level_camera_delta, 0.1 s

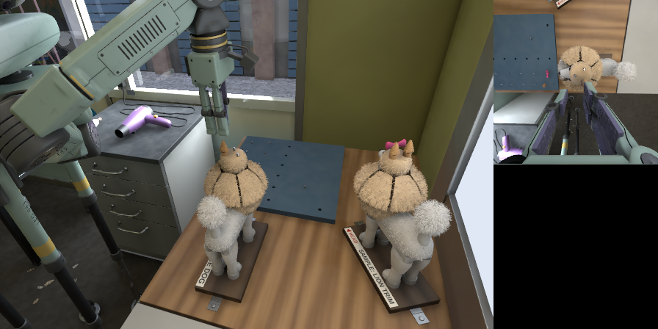R -71 289 566, 1 100 2, -32 3 -95, 27. Base. Camera 631, -4 57 82, 100 7 0

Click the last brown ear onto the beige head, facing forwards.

R496510524499500500505 B500500500
